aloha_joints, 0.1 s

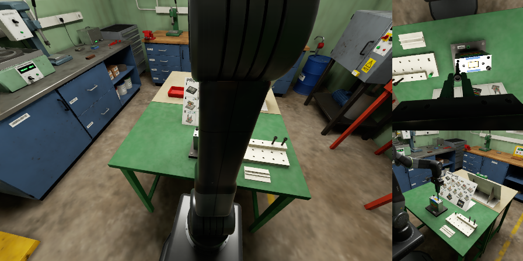R joints -11 11 98 -1 71 -167, 427 3 1118, 1 -1 -100, 3 100 -1, 15. Torso joints 493. Base. Camera -89 15 1538, 70 13 -70, 18 -98 0
[-0.192, 0.196, 1.705, -0.009, 1.235, -2.917, 0.14, 0.493, 0.000, 0.000, 0.000]

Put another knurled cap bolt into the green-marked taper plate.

[-0.192, 0.213, 1.738, -0.009, 1.182, -2.917, 0.00, 0.493, 0.000, 0.000, 0.000]
